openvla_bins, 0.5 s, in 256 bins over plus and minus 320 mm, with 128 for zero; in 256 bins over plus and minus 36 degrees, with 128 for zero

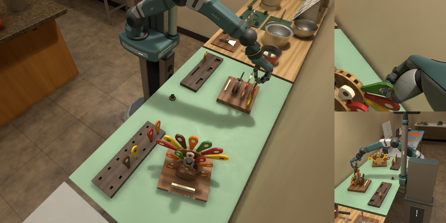R 466 -163 1018, 0 67 75, 90 33 -29, 2, tips 16 36 124, 22 54 125, 4 54 125. Base. Camera 920, 1 -60 -80

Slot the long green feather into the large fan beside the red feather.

128 128 128 128 128 128 27 127 119 131 129 135 130 128 132 129 128 128 128
